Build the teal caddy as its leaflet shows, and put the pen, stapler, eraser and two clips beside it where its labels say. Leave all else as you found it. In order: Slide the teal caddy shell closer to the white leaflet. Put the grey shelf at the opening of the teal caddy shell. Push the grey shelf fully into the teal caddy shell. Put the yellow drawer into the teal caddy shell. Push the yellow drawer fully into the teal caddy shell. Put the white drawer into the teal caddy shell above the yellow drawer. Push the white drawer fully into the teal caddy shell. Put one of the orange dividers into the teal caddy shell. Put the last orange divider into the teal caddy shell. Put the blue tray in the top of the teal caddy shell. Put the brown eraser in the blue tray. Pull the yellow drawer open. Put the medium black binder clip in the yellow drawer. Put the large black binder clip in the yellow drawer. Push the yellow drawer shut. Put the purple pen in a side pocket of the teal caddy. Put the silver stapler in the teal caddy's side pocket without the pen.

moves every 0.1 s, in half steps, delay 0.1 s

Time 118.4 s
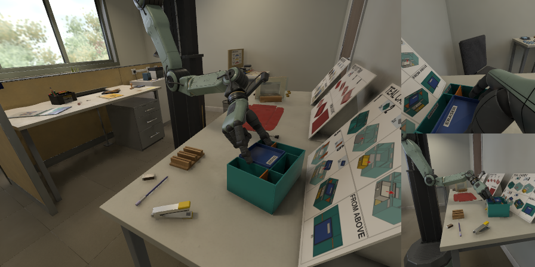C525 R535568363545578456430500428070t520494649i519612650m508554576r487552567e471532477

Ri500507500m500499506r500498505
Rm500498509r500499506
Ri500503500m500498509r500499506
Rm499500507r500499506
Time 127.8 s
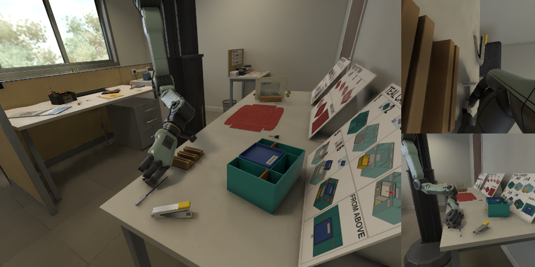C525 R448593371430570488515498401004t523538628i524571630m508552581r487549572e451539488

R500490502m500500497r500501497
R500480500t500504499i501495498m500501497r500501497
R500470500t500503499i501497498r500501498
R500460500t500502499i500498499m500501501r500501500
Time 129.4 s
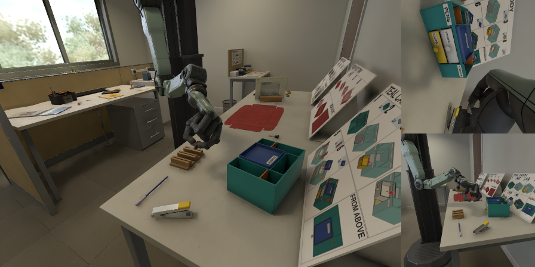C525 R500563365460570441582499443005t522538628i524571631m508554577r487552568e455538487

R609488486500448498500
R604492487500448498500
R598496487500452498500
R585498488501458496500
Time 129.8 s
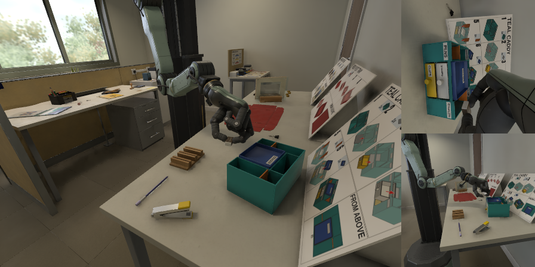C525 R521561362482570431596499473005t522538628i524571631m508554576r487552568e460535478

R573500489503464497500
R556502491502470499500
R543502492500476498500
R528502495500486498500
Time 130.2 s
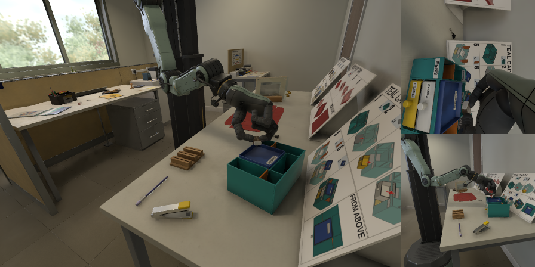C525 R538561360501570429600499500005t522538628i524571631m508554576r487552568e465532470

R511500499500494498500
Rt501505498i500496497r500500499
R498500500t501503499i500497498
Rt501502500i500498499m500500502r500499502
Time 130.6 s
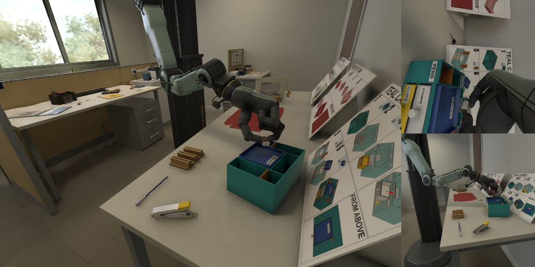C525 R539561360503570429600498503005t522538628i524571630m508554576r487552567e465531470

R498512500t501502499m500499503r500499503
R494532499m500499503r500499503
R492542500500500498500m500499502
R494536500
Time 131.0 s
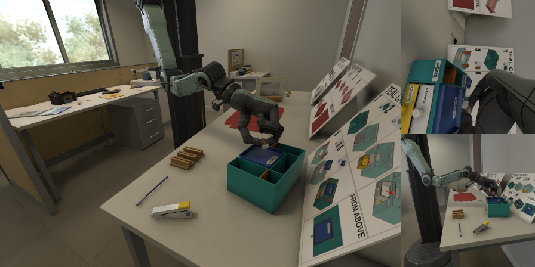C525 R538566359503571429600498503006t523537629i524572631m508553579r487550570e464532470

R498528500
R500522500
R500516502
hold
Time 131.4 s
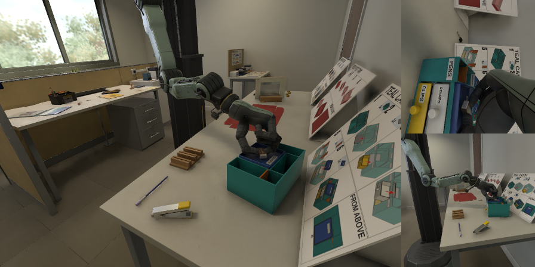C525 R538572359504571429600497503005t523537628i524572631m508553580r487550571e464532471

hold
Rt500503499i500497498r500500501
R500500500i501496498m500501500r499500500
Rt500502499i500498499r500500499
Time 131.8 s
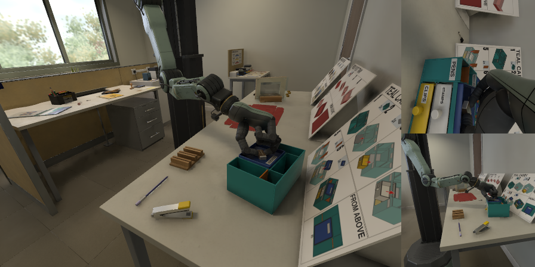C525 R538572359504571429600497503005t522538628i524571630m508553580r487550571e464532471

R500500500t501500500i500500501m500499500
Rt500499500i500501500m500499500r501500500
Ri500501500
Rt500498500i500501500
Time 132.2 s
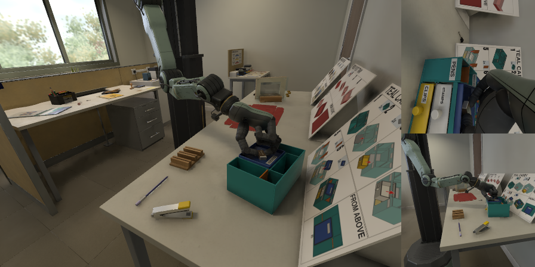C525 R538572359504571429600497503006t522537628i524573631m508552580r487550570e464532470

Ri500501500
Rt501494501i499506499m500500501
Rt501492502i499507500m500500505r500499504
Rt501492501i499505500m500500507r499499506
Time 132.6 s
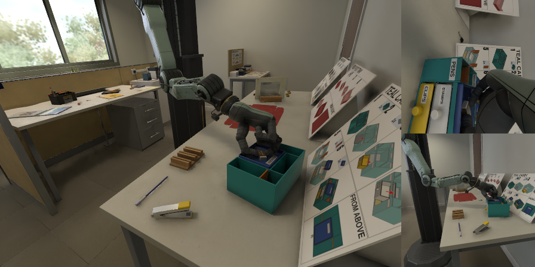C525 R538572359504571429600497503013t522532629i523578631m508552581r487550572e464532470

Rt501495500m500500507r499499506
Rr500499505
Rm500500503
hold
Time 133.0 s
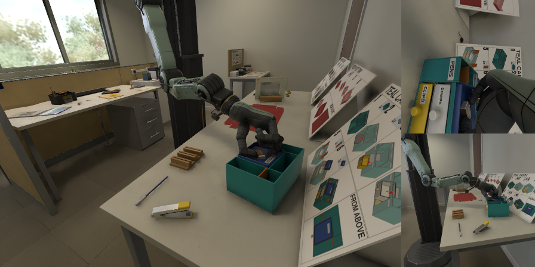C525 R538572359504571429600497503017t522529629i523580631m508552589r487548579e464532470

Rr500500501
Rt502499500
hold
R498488501
R498462501
R500448500t501500501
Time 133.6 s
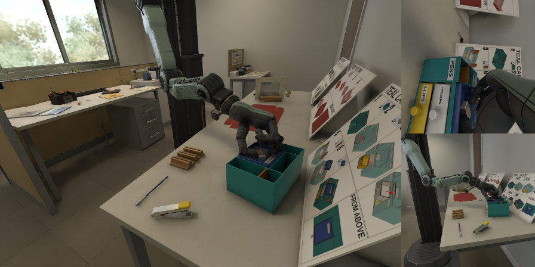C525 R538570359504571429600497503018t523529628i523580631m508552589r487548580e464532470

R502450500t499502500
R502466500t499504500
hold
hold
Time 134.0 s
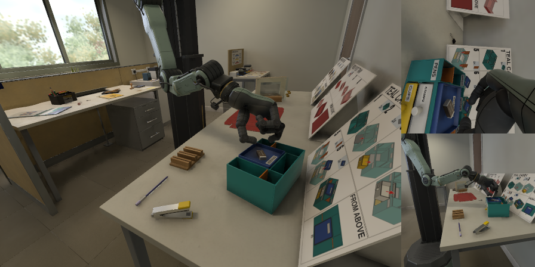C525 R538561359504571429600497503015t523532629i523580631m508552589r487548580e464531470

hold
R490498508504510493500
R478498515508522484500
R468500523510530478500
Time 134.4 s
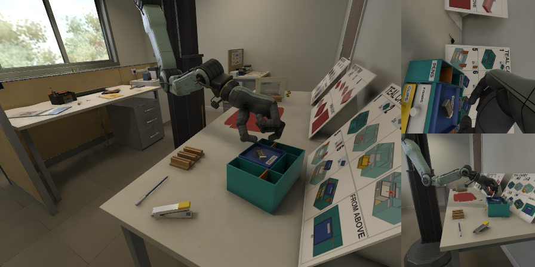C525 R537561360503572431600493497014t523533629i523580631m508552590r487548580e463533473

R463498526511536474500
R460500529514540470500
R458502529515544467500
R461504525514544468500
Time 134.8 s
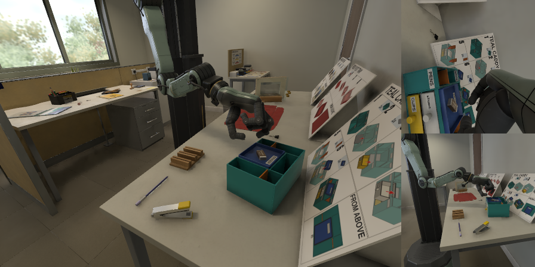C525 R527561367501579439589471464014t523533629i523580631m508552590r487548580e457537484

R465504524514542470500
R472506522514542470500
R475508518512542470500
R477510517512540470500
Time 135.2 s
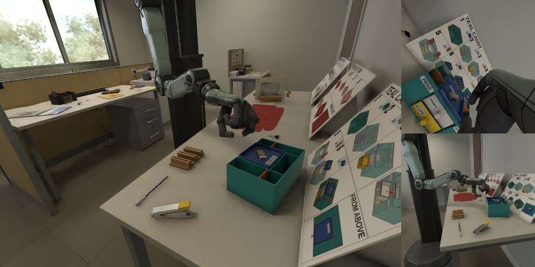C525 R520563372502585447564458436014t523533629i523580631m508552590r487548580e453540492

R480510516513538472500
R482510514513538472500
R484514513513540472500
R489516512514540470500
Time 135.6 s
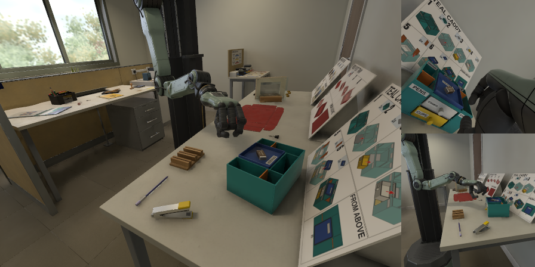C525 R517565376506588454537455419014t523533629i523580631m508552590r487548580e451540497

R491516510514542470500
R494518509514542468500
R496522507516544467500
R499524506516546467500
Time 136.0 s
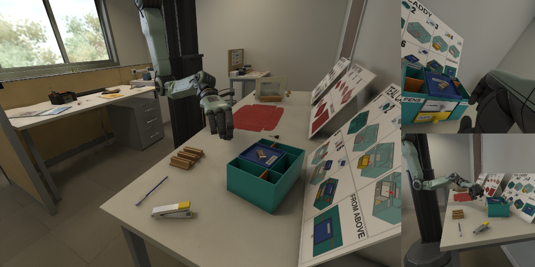C525 R515569378516591461493462408014t523533629i523580631m508552590r487548580e452540497

R503526503515546467500
R508528502516546467500
R510528500516544467500
R513528499514542468500
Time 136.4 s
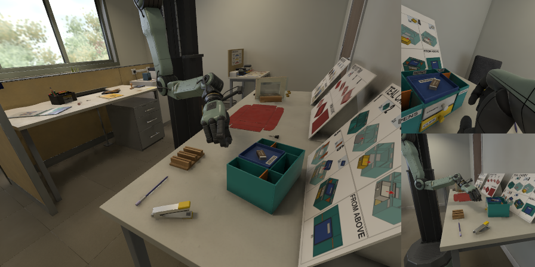C525 R517574379525590464458477412014t523533629i523580631m508552590r487548580e457539493

R511526499513536472500
R511522499512530478500
R509518498508524484500
R506514500507518487500
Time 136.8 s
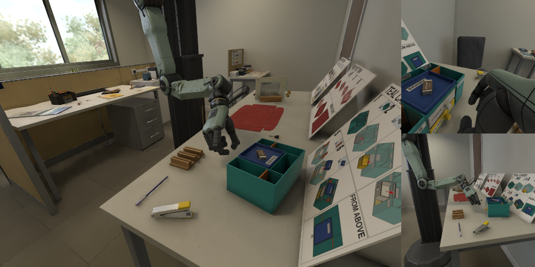C525 R520581379534587464432496426014t523533629i523580631m508552590r487548580e461538488

R504506501504510493500
R502500500
hold
R500500500
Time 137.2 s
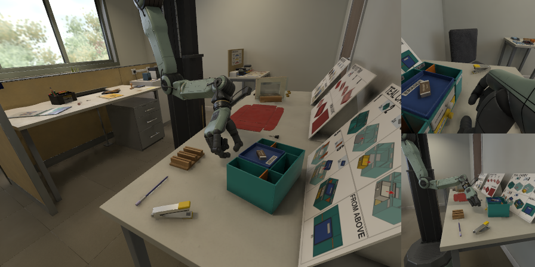C525 R520581379535586464429499430014t523533629i523580631m508552590r487548580e462538488

hold
R505514495502500499500
R513530489
R516540484
R518542484
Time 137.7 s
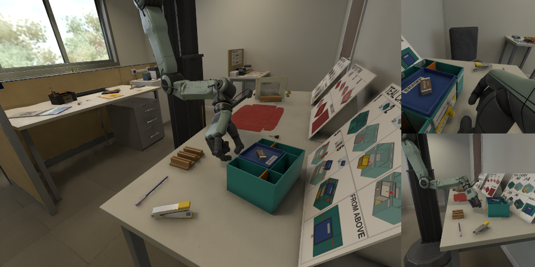C525 R523587376536587465429501430014t523533629i523580631m508552590r487548580e464536485

R518534484
R519518482
R516508484
R516504485
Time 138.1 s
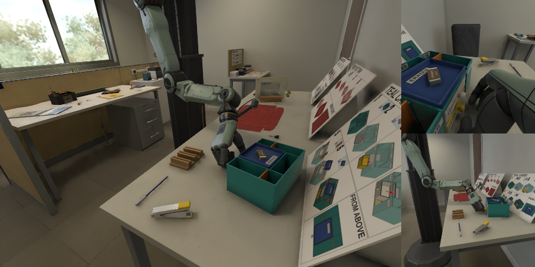C525 R526592373536587465429501430014t523533629i523580631m508552590r487548580e468534481

R510502492
R503500497
hold
hold
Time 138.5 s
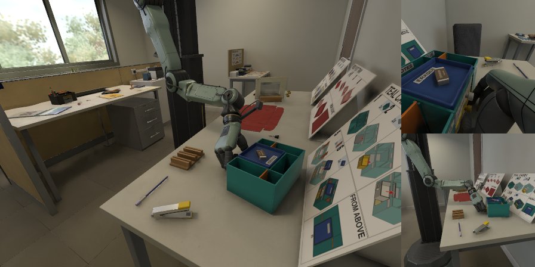C525 R528593371536587465429501430014t523533629i523580631m508552590r487548580e470534479

Rt500499500i500499500
Rt500502500i501495500
Rt500504500
Ri501495500
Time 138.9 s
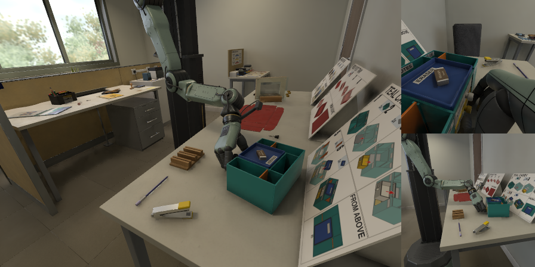C525 R528593371536587465429501430011t523534629i524576631m508552590r487548580e470534479

Rt500503500i501495500
Ri500495500
Rt499502500i500495500
Rt499503500i500495500
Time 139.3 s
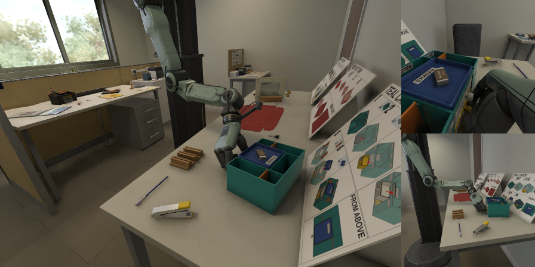C525 R528593371536587465429501430004t522538629i524571631m508552590r487548580e470534479

Rt500503500i500500499
Rt500504500
R502500500t500500499i500498499
Rt501501498i501494498m500500499r500500499
Rt501503498i501492498m500499496r500500496
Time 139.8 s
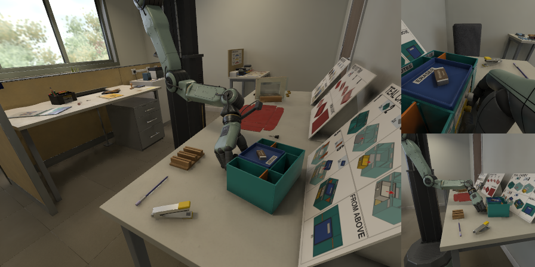C525 R528593371536587465429501430002t522540629i524570631m508552590r487548580e470533479

Rt500505498i501493497
Rt500505498m500500496r500500496
Rm500500496r500500497
Rm500500496r500500497
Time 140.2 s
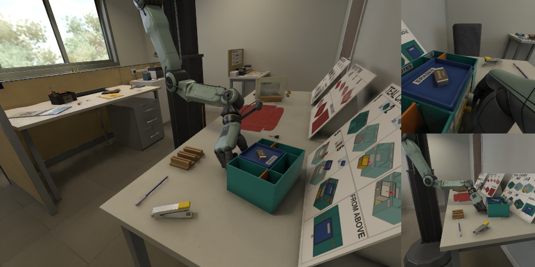C525 R528593371536587465429501430000t522540628i524568630m508552585r487548575e470533479

Rm500500496r500500497
Rm500500496r500501497
hold
R493500511m500501497r500501497
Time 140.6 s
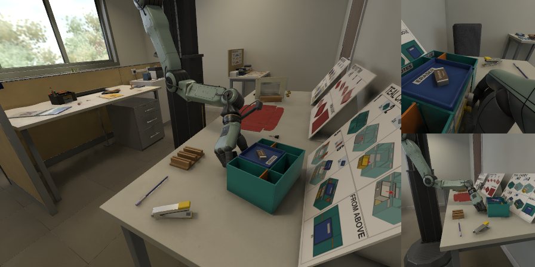C525 R528593371536587465429501430000t522540628i524568630m508552579r487549571e470533479

R483500520
R475500527
R470500528m500502498r500502499
R471500526
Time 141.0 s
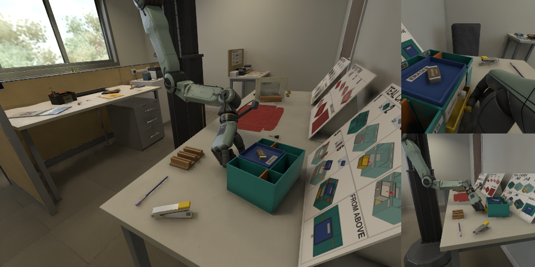C525 R523592376536587465429501430001t522540628i524568630m508553576r487550568e465536485

R473500524
R478502523
R480502522
R481502518
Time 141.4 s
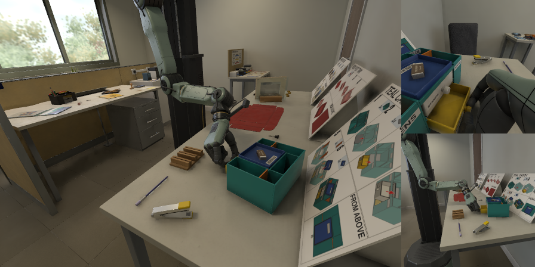C525 R518593381536587465429501430002t522540628i524568630m508554575r487552568e460538490

R481504518
R487502511
R495500505
hold
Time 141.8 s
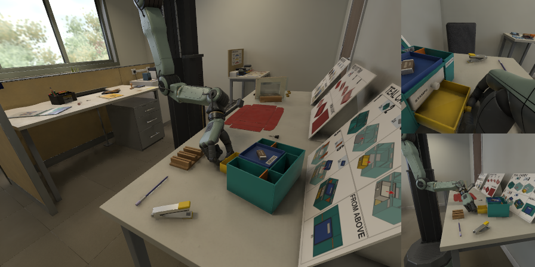C525 R515593384536587465429501430002t522540628i524568630m508554575r487552568e457539493

hold
Rt501503499i501496499
Rt500501500i500499500
Rt500499500i500501500
hold
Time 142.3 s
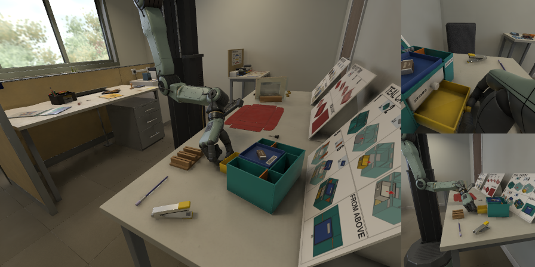C525 R515593384536587465429501430004t522539629i524569631m508554575r487552568e457539493

Rt500499499i500501499
hold
Rt500496500i499504500
Rt500493501i499509500m500499505r500498504
Rm500498509r500497507
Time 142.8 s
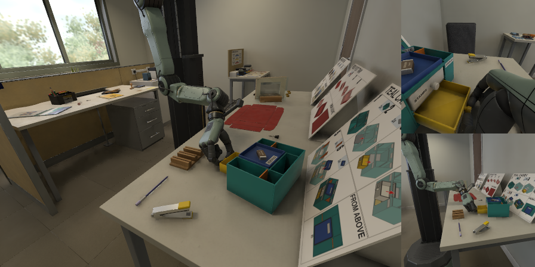C525 R515593384536587465429501430010t522535628i524574630m508554577r487551569e457539493

Rt500498500m500498509r500497508
Rt500501500m500500507r500499507
Rm500500505
hold
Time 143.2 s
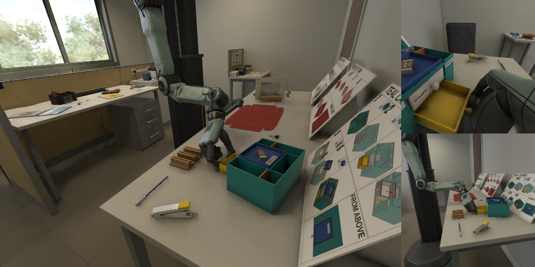C525 R515593384536587465429501430013t522533629i523579630m508552587r487548578e457539493

Rm500500502r500500501
R498496501r500500501
R494478507
R489462510
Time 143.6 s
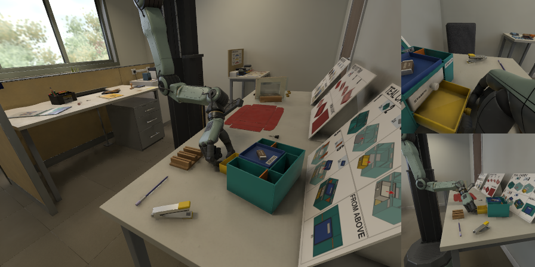C525 R515591385535587465429501430013t522533629i523579630m508552589r487548580e456539494

R491454510
R492456508
R494462507
R497472503
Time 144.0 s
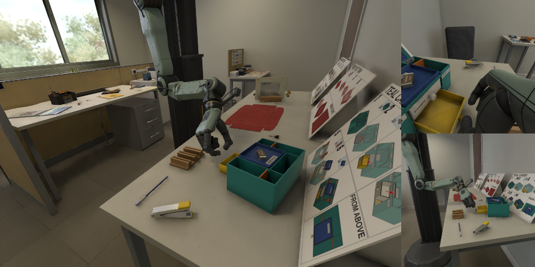C525 R513582387536587465429501430013t522533629i523579630m508552589r487548580e455540495

hold
R500496500
hold
hold
R521500514503498505500t500498500i499503500
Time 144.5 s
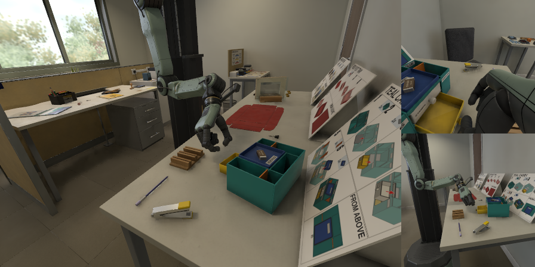C525 R513580387536587465429501430013t522533629i523579630m508552589r487548580e455540495

R544498530506494510500
R564498543507492512500t500498500i500502500
R574498551511492515500
R585496556512492517500
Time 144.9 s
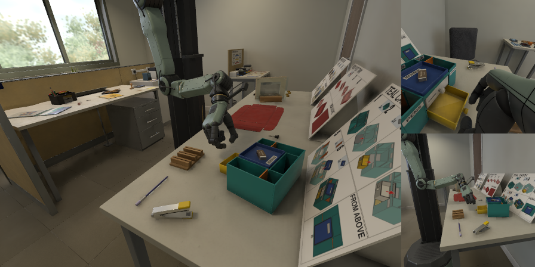C525 R523580394530590470432499427016t522531629i523582630m508552589r487548580e461539493

R592496562512490517500
R597498565514490518500
R599498566514490520500
R599496566514488520500
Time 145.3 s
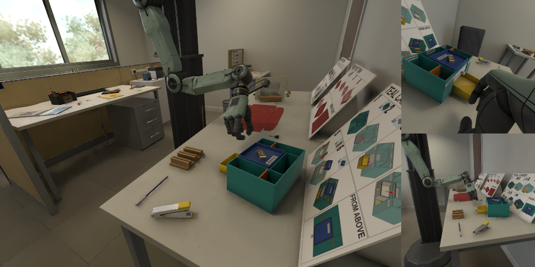C525 R543579408519596480437496422016t522531629i523582630m508552589r487548580e476534490

R599496566514488518500
R591496564515490516500
R582496558513492516500
R570496548511492513500
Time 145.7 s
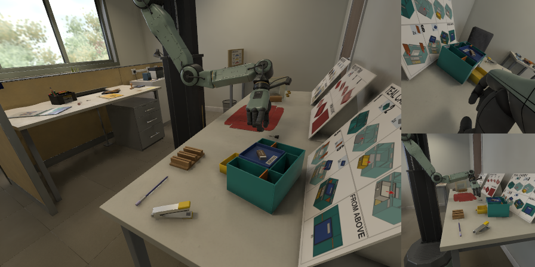C525 R565579424505599491445495417016t522531629i523582630m508552589r487548580e495525489

R558496539510492511500
R544498530508494508500
R533498523505496505500
R517498513503498503500
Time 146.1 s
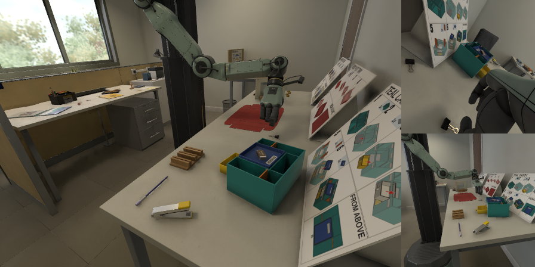C525 R574579431498600496448495414017t522531629i523582630m508552589r487548580e506517489

R505500503502500500500
hold
hold
R499526498
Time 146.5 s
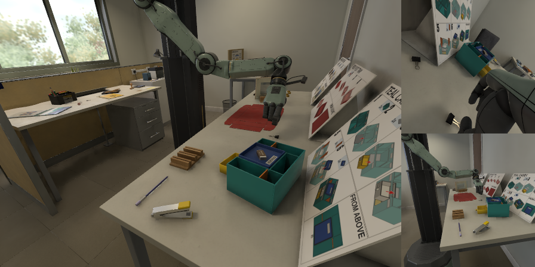C525 R576579432498600497449496414017t522531629i523582630m508552589r487548580e507516488

R499554498
R500562498
R500556498
R500544498
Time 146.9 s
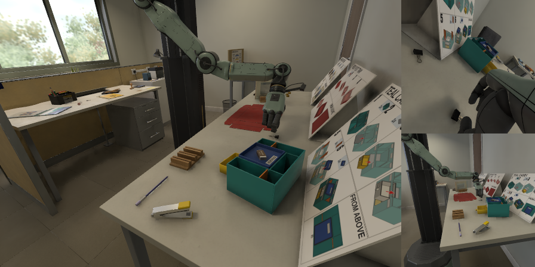C525 R576589432497600497449496414017t522531629i523582630m508552589r487548580e510514487

R500534500
R500518500
hold
hold
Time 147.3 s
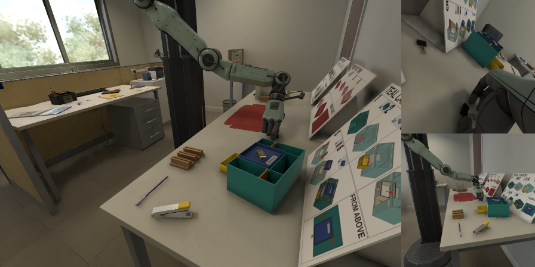C525 R576595431498600497449496414016t522531628i523582630m508552589r487548580e511512487

Rt500501501i500498500
Rt500505500i500495500
hold
Ri500495500
